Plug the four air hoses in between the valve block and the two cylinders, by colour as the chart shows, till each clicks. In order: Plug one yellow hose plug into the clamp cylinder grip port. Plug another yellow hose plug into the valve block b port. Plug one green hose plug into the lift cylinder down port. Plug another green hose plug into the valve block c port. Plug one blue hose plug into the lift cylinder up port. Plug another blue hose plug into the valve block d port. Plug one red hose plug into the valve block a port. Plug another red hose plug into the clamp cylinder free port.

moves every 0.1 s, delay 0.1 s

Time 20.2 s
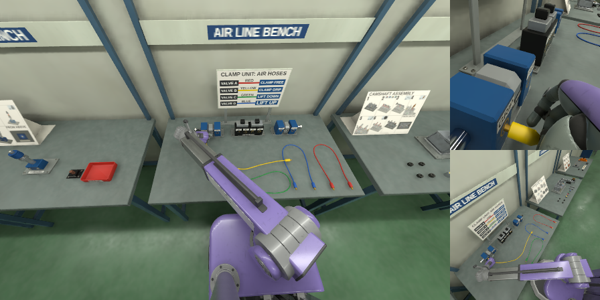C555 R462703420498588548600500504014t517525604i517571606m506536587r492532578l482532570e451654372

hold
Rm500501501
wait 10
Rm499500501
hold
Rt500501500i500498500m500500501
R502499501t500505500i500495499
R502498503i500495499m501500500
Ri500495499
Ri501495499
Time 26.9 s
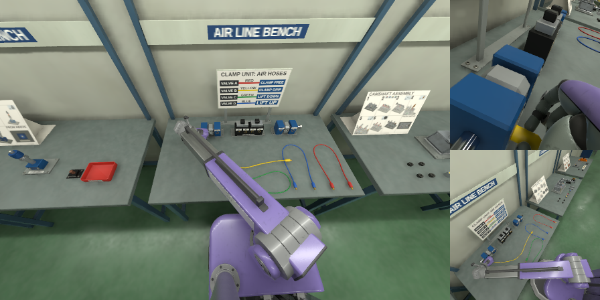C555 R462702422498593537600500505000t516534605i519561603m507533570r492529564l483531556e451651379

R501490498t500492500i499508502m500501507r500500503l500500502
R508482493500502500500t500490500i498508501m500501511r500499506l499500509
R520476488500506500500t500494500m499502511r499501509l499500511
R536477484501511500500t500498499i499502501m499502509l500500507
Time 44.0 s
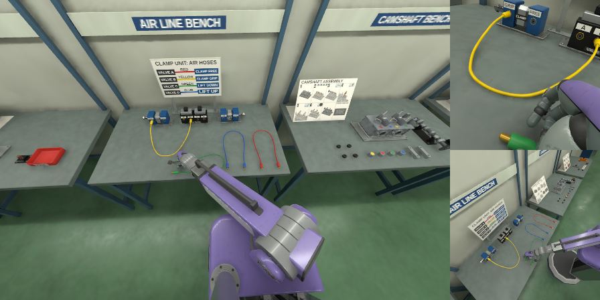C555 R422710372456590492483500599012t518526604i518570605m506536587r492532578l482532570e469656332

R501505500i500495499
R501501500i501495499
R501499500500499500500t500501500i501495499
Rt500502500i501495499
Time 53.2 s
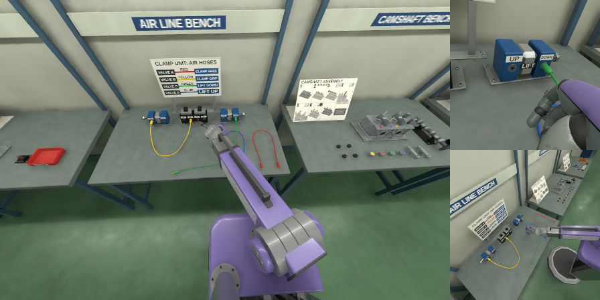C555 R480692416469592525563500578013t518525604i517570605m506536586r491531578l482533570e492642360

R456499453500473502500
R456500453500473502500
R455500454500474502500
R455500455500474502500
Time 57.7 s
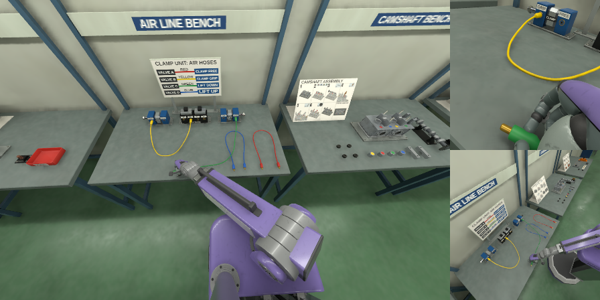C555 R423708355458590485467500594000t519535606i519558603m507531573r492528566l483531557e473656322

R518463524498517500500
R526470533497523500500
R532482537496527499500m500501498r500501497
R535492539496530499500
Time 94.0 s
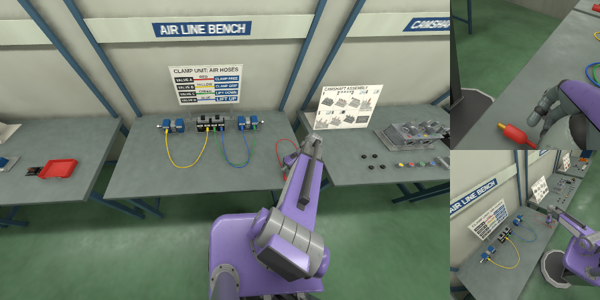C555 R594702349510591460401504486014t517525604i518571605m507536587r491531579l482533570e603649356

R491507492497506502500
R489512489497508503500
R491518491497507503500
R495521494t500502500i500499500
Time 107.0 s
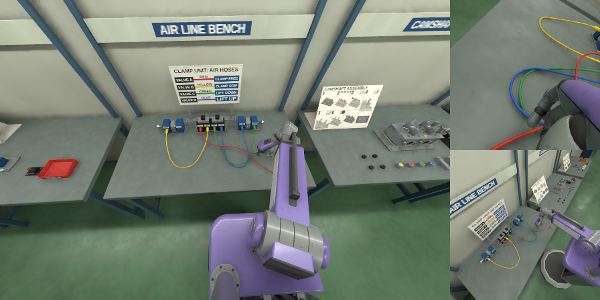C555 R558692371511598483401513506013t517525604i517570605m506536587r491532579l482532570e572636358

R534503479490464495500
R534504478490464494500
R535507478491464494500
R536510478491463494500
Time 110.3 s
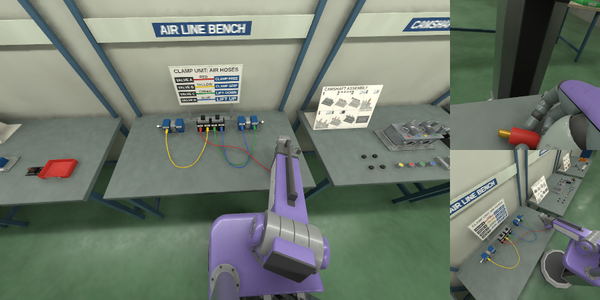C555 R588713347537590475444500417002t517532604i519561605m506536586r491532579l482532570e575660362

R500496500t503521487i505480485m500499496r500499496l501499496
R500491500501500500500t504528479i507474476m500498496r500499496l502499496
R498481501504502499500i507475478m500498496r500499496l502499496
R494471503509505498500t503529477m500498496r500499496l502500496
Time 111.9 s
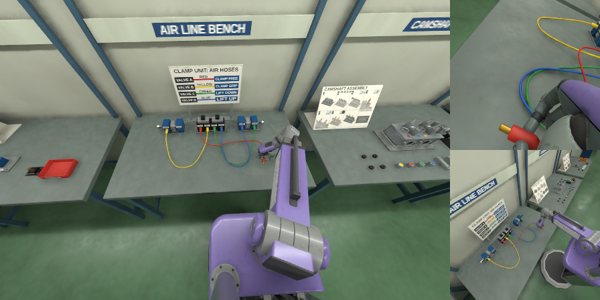C555 R554694368505598479404510524000t519535606i519558603m507532571r492528565l483531557e572637353

R458501526493533512500
R456500527491531513500
R458500526492530513500
R463499523495528509500
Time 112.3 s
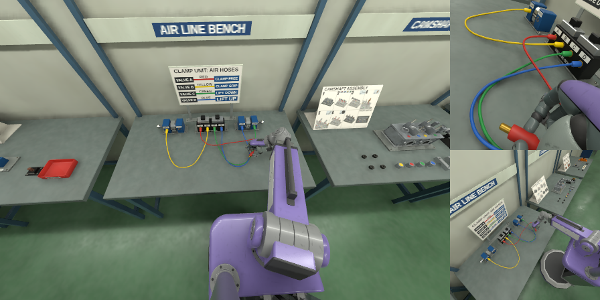C555 R536693379480594474424502565000t520535606i519558603m507533570r492529564l483531557e564640353

R472498517498523505500
R482498510500516503500
R491498505501510501500
Rt501526476i506477482l501500500
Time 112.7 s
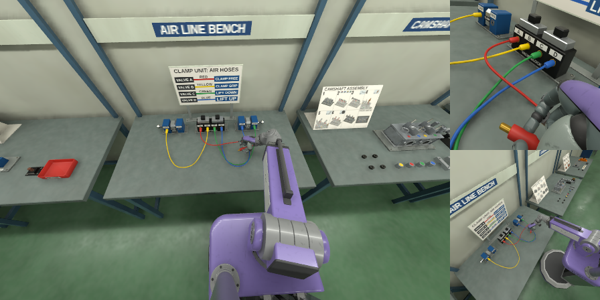C555 R524693386464591478448500585000t520535606i519558603m507533570r492529564l483531557e556642351

R499500500t500523480i504480486m500499499r500500497l501500499
R500500500500500501500t499519484i503484490m500499498r500499497l500500498
Rt499515487i503487492
Rt499514488i502487493r500500499
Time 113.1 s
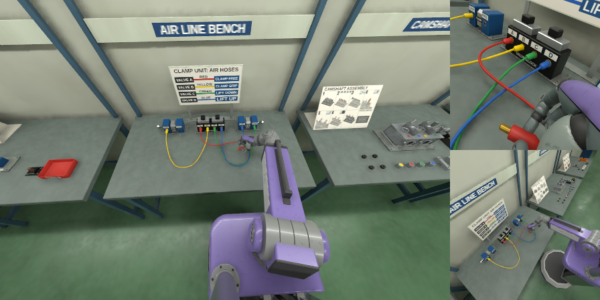C555 R523693387463591479451500587000t519535606i519558603m507532569r492529563l483531555e554642350

Rm500500501l501500501
hold
Rt500513489i503485490m500501501l501500502
hold
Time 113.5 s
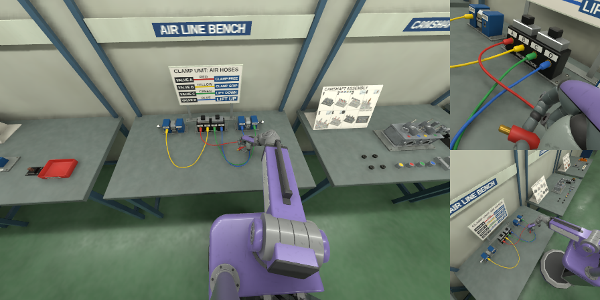C555 R523693387463591479451500587000t519535605i520559605m507532569r492528562l483531555e554642351

B501504500
B503514500
B505528500
B507542500
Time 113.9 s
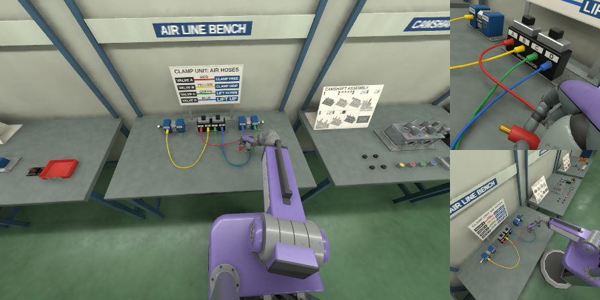C555 R522693387463590479451500587000t519535605i519559604m507532569r493528563l483531555e553642351

B509551500
B510554501
B509554501
B508549500
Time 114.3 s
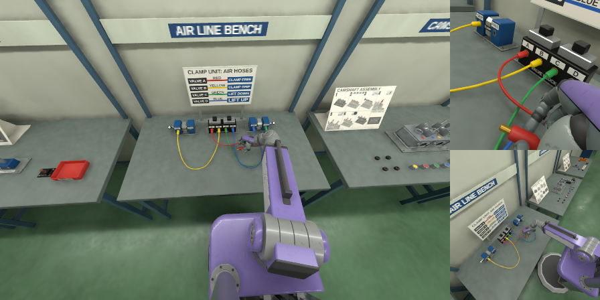C555 R523693387463591479451500587000t519535605i519559604m507532569r493528563l483531555e555642351

B507539500
B505526500
hold
hold
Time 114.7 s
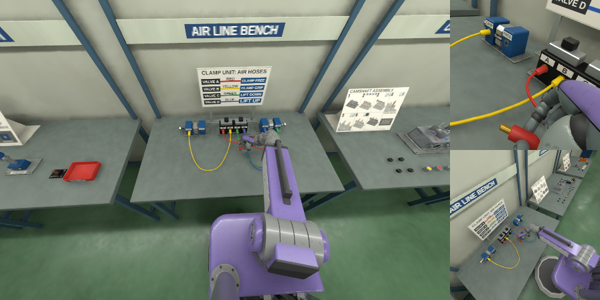C555 R524693387463591479451500587000t519535605i519559604m507532569r493528563l483531555e556642350

hold
hold
Rt499513491r499500500
hold
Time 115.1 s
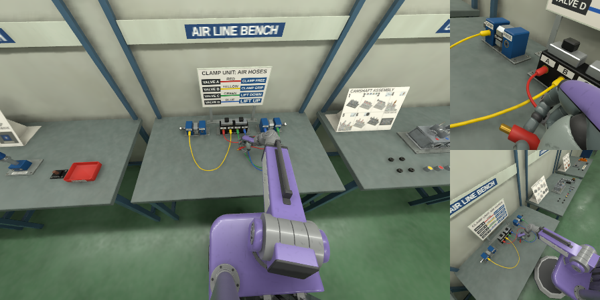C555 R523693387463590479451500587000t519535605i519559604m507532569r493528563l483531555e554642351

hold
R499499505500502500500
R495500512500506500500
R487501522500513500500
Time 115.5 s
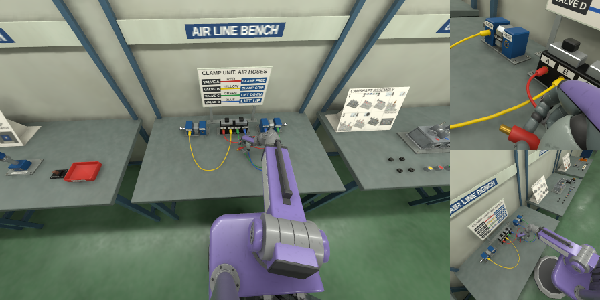C555 R523693387463591480452500588000t518534605i519559604m507532569r492528564l483531556e554642351

R478501529500520500500
R469501531500527499500t500515490i504484489
R463501528501532499500t500518487i504482486m500500501
R461500520501534499500t501520485i505480483
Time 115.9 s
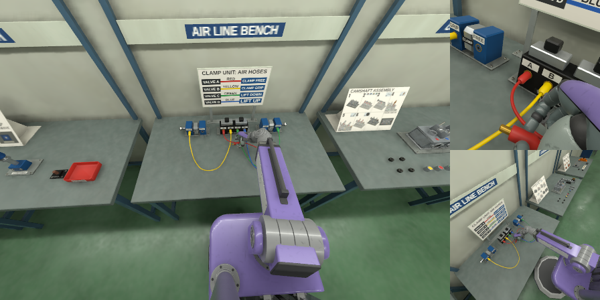C555 R514693398459591488476501597000t518534605i519559604m507532569r492528564l483531556e544642354

R461499513501533500500t502524481i506477480
R463499506502532500500t502527478i506476478
R465499502502531500500t503528477i506476478
R465499499501531499500
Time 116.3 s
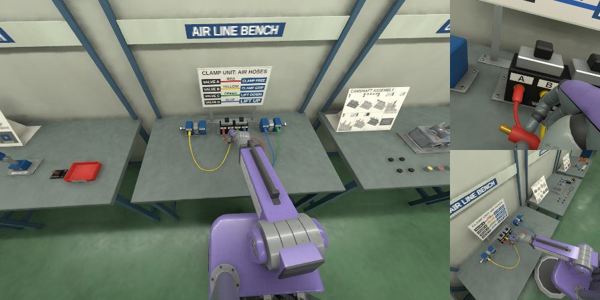C555 R499694405459591507521501598000t518535605i519558603m507532570r492528564l483531556e522642350

R465499499500533499500
R465499500501535499500
R465498503501536499500
R465498506501535499500
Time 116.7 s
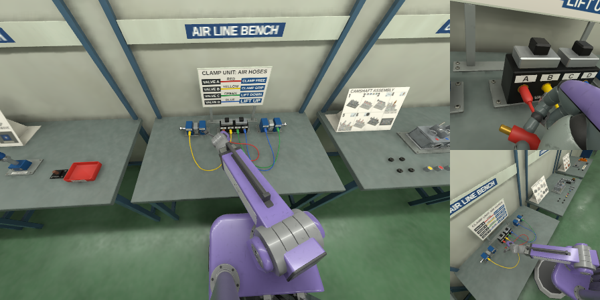C555 R485694406468591525562501579000t518535606i519558603m507532570r492528564l483531556e498643348

R464499509500535500500
R464502511500534500500
R464504513499534499500
R466508516499531499500
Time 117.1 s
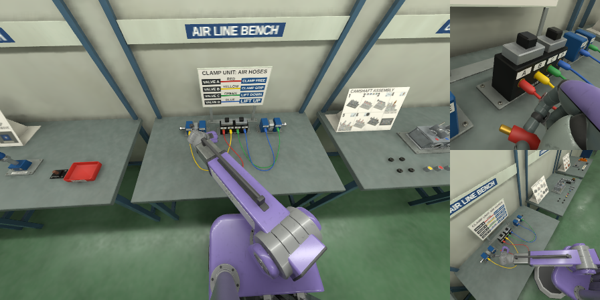C555 R471694410483591538591500541000t518535606i519558603m507532570r492528564l483531556e471644356

R471514518499526500500
R481516517499517500500
R492514514499508500500
R499508509
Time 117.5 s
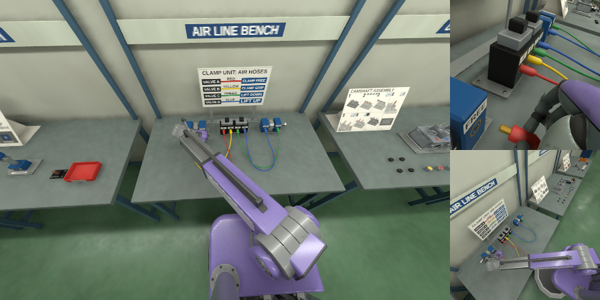C555 R460699417498591541600500506000t518535606i519558603m507532570r492528564l483531556e449649372

hold
hold
hold
hold
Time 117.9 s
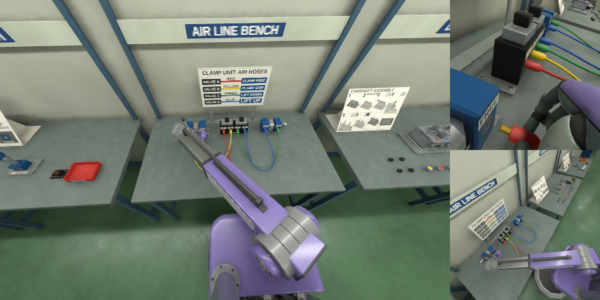C555 R460702419499592540600500504000t518535606i519558603m507532570r492528564l483531556e448651375

Rt503527475i506476479
hold
R501498499
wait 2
R500499500
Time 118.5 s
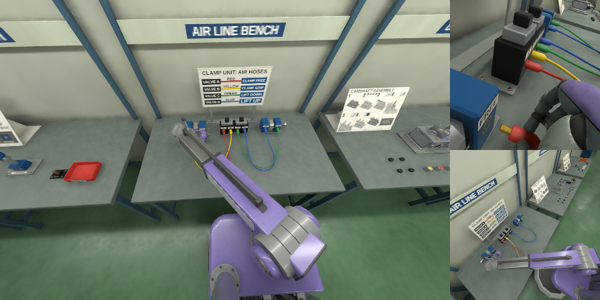C555 R460702419499592540600500504000t518535606i519558603m507532570r492528564l483531556e448651375

R499499505498499500500
R498499509497499500500
R499499508
R500499505
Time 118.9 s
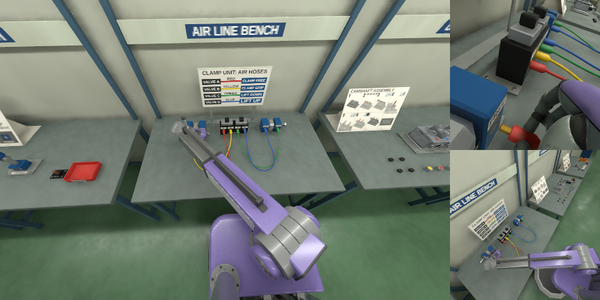C555 R459702421499593538600500505000t518535606i519558603m507532570r492528564l483531556e448651378

R501499505
R501499506
R500499508
R498499510
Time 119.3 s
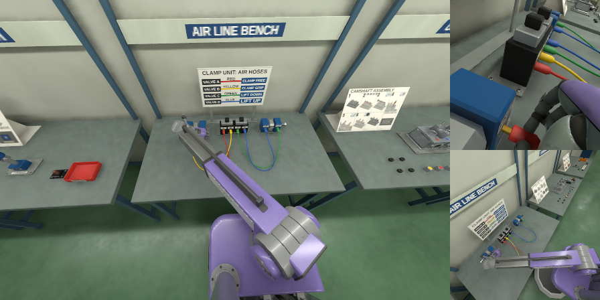C555 R459702424499593537600500505000t518536606i519558603m507532570r492528564l483531556e447651380

R497500512
R497501512
R498501512
R498502513t506525478i507474478
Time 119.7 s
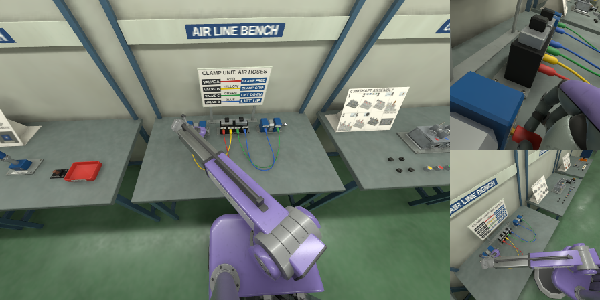C555 R458701427499593538600500504000t515537605i519560603m507532570r492528564l483531556e446651384

R498502510499499500500
hold
R500501504
R501500501
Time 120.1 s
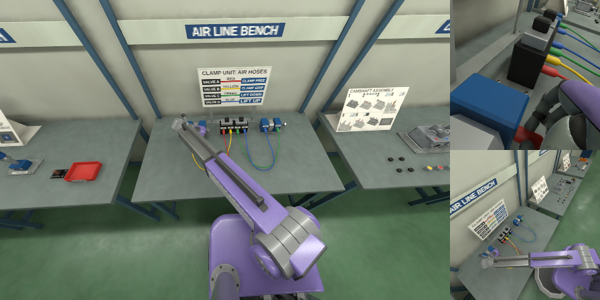C555 R458702428499593538600500504000t514538604i519560603m507532570r492528564l483531556e446651386

R502500498
R503500496
hold
hold
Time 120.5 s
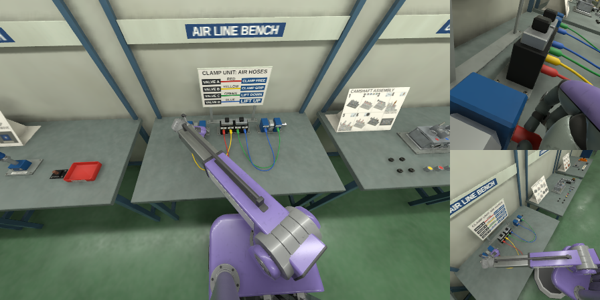C555 R458702426498593537600500505000t516537605i519559603m507532570r492528564l483531556e447651383

R503499498
hold
Rt505526476
R502499499t502516490i503485491
R502499500t499500500i500501500l500500501
R502499501t500499500l500500501
Rl501500500
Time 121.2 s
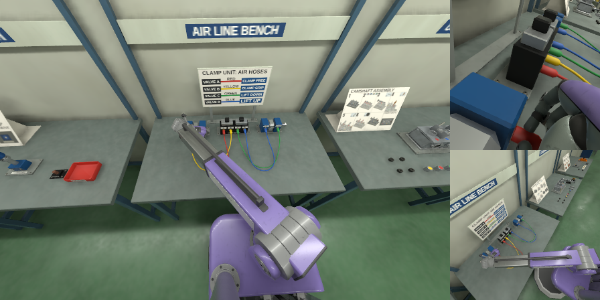C555 R459701426498593537600500505000t515536606i519559603m507532570r492528564l483531556e447651383

Rt501499499i500501500l501500500
hold
R501497499t501495501i499505501m500500501r500500501l500500501
R501491497t501490500i498509501m500501508r500500505l500500505
R501480493t501488500i498509502m500502509r500501509l500501510
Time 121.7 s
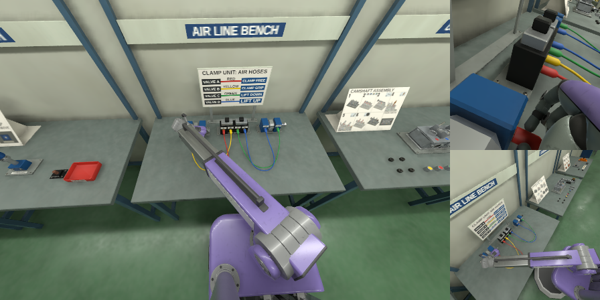C555 R459701427499593537600500505000t516533606i519562604m507532570r492528564l483531556e447650384

R502468488t501494499i499505501m500502509r500501507l500500507
R502458481t501499499m500500507r500501504l500501509
R502452473t500502499m500501506r500501503l500501506
R502451470r500501503l500501506
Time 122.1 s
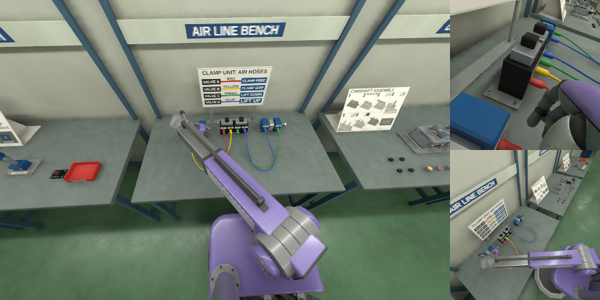C555 R459690422498593537600500505014t517523605i517571605m507534581r492529572l482531565e448640379

R503455471t500501499r499501503l500501502
R502465477m499501502r499501502l500501502
R502477485m499501502r499501502l500501502
R501487492
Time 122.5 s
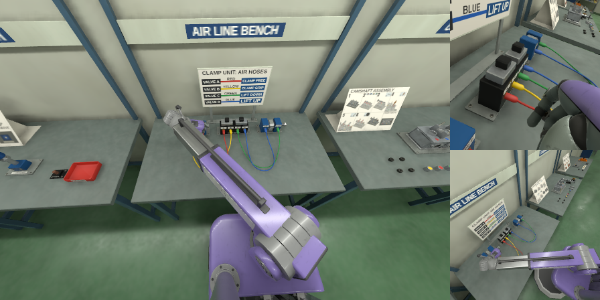C555 R460672411498593537600500505013t517525604i517571605m507535585r491531577l482532569e449625368

Rm500501501
Rm500501501
hold
hold
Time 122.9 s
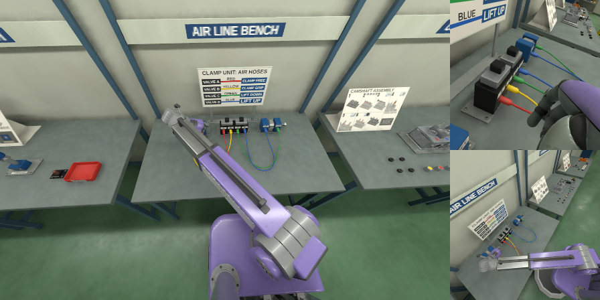C555 R460669409498593537600500505013t517525604i517571605m506536586r491531578l481532571e449623367

hold
hold
hold
hold
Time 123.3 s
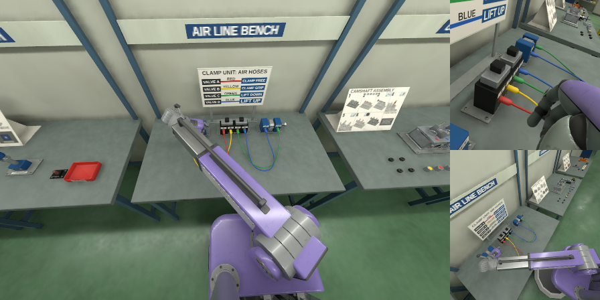C555 R460669409499593537600500505013t517525604i517571605m506536587r491531578l481532571e449623367

hold
hold
hold
hold
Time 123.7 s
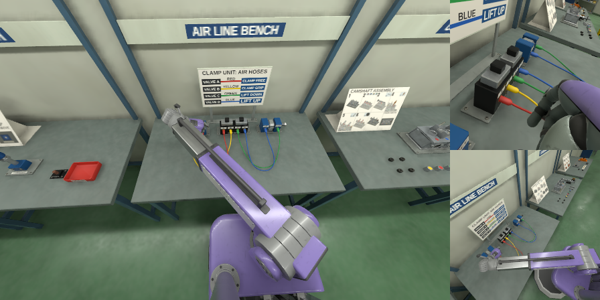C555 R460669409499593537600500505013t517525604i517571605m506536587r491531578l481532571e449623367

done
